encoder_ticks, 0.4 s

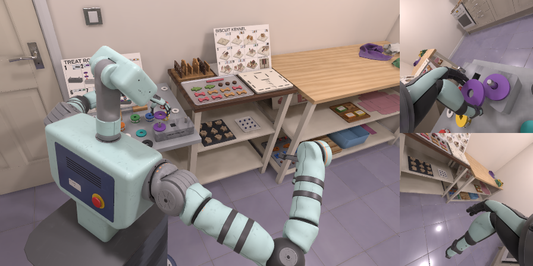R joints -10 83 42 109 110 -90 39, 430 -499 267, 0 0 -100, 100 0 0, 81, tips 13 -10 103, 18 89 104, 3 90 105. L joints 49 53 -26 94 101 -82 1, 564 217 110, 0 -1 -100, -57 82 0, 62, tips 13 -2 104, 20 -77 105, 6 -77 105. Torso joints 188. Base. Camera -288 -478 942, 67 35 -65, 52 -85 8
1937,2996,2523,3286,3301,1025,2492,81,13,-10,103,18,89,104,3,90,105,2603,2649,1751,3113,3195,1111,2063,62,13,-2,104,20,-77,105,6,-77,105,188,0,0,2048

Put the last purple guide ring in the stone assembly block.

1937,2996,2521,3285,3300,1026,2491,81,13,-10,103,18,89,104,3,90,105,2578,2646,1760,3161,3172,1108,2097,58,13,-5,104,20,-75,105,5,-77,105,188,0,0,2048
